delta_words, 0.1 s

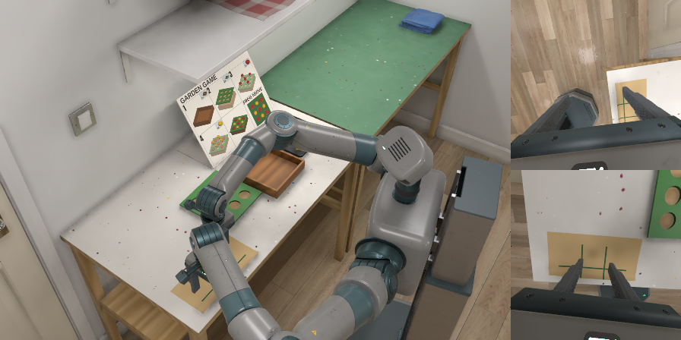R -144 1317 991, -2 100 2, 65 0 76, 61. L -129 1219 773, 0 100 0, -80 0 60, 128. Base. Camera 1390, -1 69 72, 100 2 0

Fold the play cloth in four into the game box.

R left 6 near 3 tipnear 1 ccw 4 tipright 1 L right 0 B500500500
